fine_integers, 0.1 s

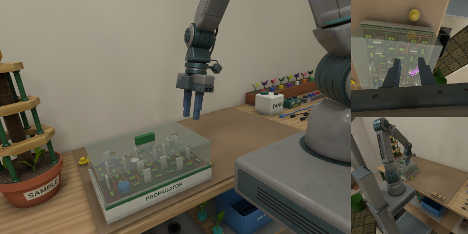R 390 180 982, -4 21 -98, -98 -21 -1, 31. Camera -148 527 1206, 83 -45 -34, -50 -86 -7
38986,18045,98222,-23257,18854,2436,3064

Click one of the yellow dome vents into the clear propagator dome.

38404,14670,94104,-23463,18178,2859,3064
